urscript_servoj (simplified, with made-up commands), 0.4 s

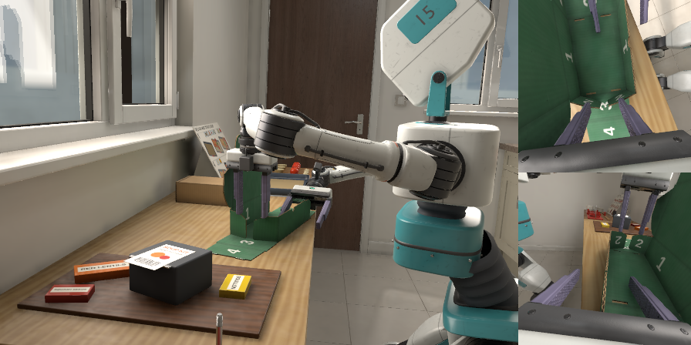R joints 67 55 -84 95 -34 53 -86, 443 -71 799, -8 92 -39, 100 9 -1, 112. L joints 105 32 -95 88 -75 89 -31, 502 132 865, 1 -8 -100, -100 -6 0, 63. Torso joints 209. Base. Camera -40 1168 1163, 45 -88 -16, -89 -46 3
right: servoj([1.1748, 0.9607, -1.4589, 1.6566, -0.6000, 0.9317, -1.5061])
right: rq_move(33)
left: servoj([1.8244, 0.5599, -1.6585, 1.5282, -1.3158, 1.5549, -0.5472])
left: rq_move(130)
set_torso([0.209])
set_base([0.000, 0.000, 0.0000])

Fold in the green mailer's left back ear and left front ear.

right: servoj([1.1860, 0.9430, -1.4926, 1.6312, -0.6224, 0.9519, -1.4504])
left: servoj([1.8136, 0.5467, -1.6622, 1.5196, -1.3237, 1.5438, -0.5446])
left: rq_move(151)
set_torso([0.208])
set_base([0.000, 0.000, -0.0001])
